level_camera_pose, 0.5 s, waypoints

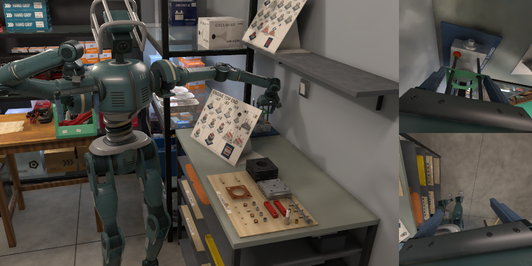R -401 424 1142, 0 100 0, -82 0 -58, 110. L 380 706 1959, -14 89 43, -96 -2 -26, 88. Base. Camera 842, 0 40 92, 100 -1 0
R400606535500600500418500442110 L595677740486589543404498474088 B500500500

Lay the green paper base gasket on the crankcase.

L595678740486589543403498474085
